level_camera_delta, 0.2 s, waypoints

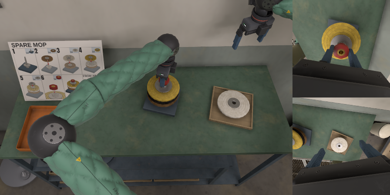R 412 695 706, 0 100 0, 94 0 35, 110. L 70 831 618, -1 100 1, 29 0 96, 45. Camera 1007, -1 85 53, 100 1 0

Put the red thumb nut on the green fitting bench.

R500500500 L501500499499476499490
